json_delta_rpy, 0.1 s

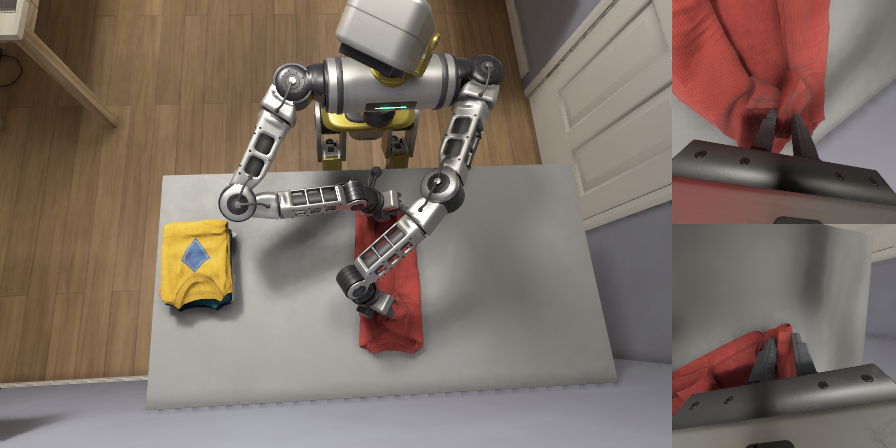R 281 59 829, 2 71 -71, 2 71 71, 23. L 564 -19 844, 32 46 -83, 44 70 56, 22. Base. Camera 594 -195 1902, -26 6 -96, 8 100 4

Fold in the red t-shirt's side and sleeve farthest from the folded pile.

{"right": {"position": {"x": -0.3, "y": -2.4, "z": 1.2}}, "left": {"position": {"x": -0.4, "y": -1.8, "z": 0.8}, "rotation": {"roll": -0.4, "pitch": 0.0, "yaw": 0.2}}}
